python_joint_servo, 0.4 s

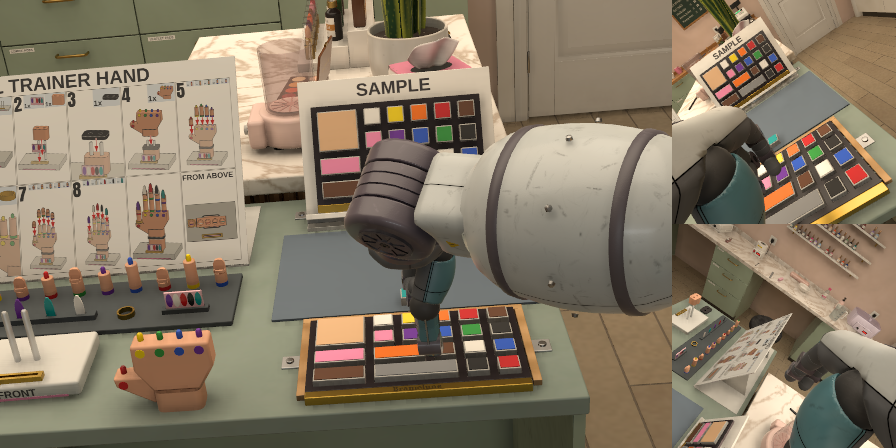R joints 119 54 -54 113 -103 106 -129, 647 -250 466, 0 0 -100, 100 0 0, 119, tips 21 -14 152, 30 130 154, 6 130 155. L joints 98 63 -82 99 120 -65 -68, 651 268 51, -1 -7 -100, 5 100 -7, 38, tips 21 -18 144, 22 -99 145, 9 -54 92. Torso joints 471. Camera 718 1156 628, 2 -89 -45, -100 2 -10
right.servo_j([2.077, 0.948, -0.936, 1.978, -1.801, 1.842, -2.245])
right.gripper.move(0.119)
right.move_thumb(0.021, -0.014, 0.152)
right.move_index(0.030, 0.130, 0.154)
right.move_middle(0.006, 0.130, 0.155)
left.servo_j([1.710, 1.105, -1.439, 1.723, 2.089, -1.137, -1.185])
left.gripper.move(0.038)
left.move_thumb(0.021, -0.018, 0.144)
left.move_index(0.022, -0.099, 0.145)
left.move_middle(0.009, -0.054, 0.092)
torso.move(0.471)

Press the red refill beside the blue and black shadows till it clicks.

right.servo_j([2.077, 0.948, -0.935, 1.978, -1.800, 1.841, -2.244])
left.servo_j([1.800, 1.030, -1.435, 1.562, 2.083, -1.267, -1.190])
left.move_thumb(0.023, -0.018, 0.144)
left.move_middle(0.009, -0.055, 0.092)
